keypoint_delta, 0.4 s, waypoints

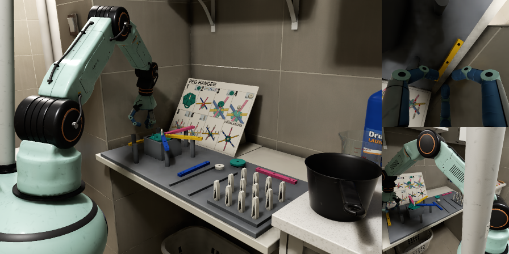R -213 388 1360, -12 98 13, -68 -18 71, 27, tips 0 -22 132, 18 11 132, -18 11 132. Base. Camera 479, -1 28 96, 100 2 0

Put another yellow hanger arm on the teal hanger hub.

R486543511490499505496499499i499500500m500500500
